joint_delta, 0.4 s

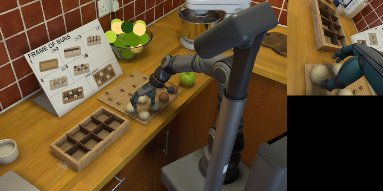R joints 17 2 20 120 45 50 -91, 414 119 75, 0 1 -100, 40 92 1, 56, tips 12 5 104, 20 73 105, 5 73 105. Torso joints 524. Base. Camera -422 614 927, 67 -39 -63, -51 -86 0

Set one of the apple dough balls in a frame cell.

R500502499500499496501499t500500500i500500500m500501500 B500500500
